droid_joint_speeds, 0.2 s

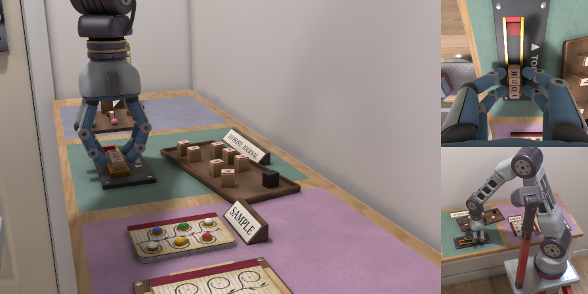R joints -51 21 127 0 33 50, 575 325 36, -1 -1 -100, 100 1 -1, 27, tips 18 -21 147, 18 21 146, -18 21 147, -18 -21 147. Torso joints 321. Camera 488 -463 288, 31 90 -30, 95 -33 -1

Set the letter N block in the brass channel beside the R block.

[0.03, -0.08, -0.06, -0.02, 0.11, -0.03, 0.79, 0.000, 0.000, 0.000, 0.000, 0.000, 0.000, 0.000, 0.000, 0.000, 0.000, 0.000, 0.000, 0.000]
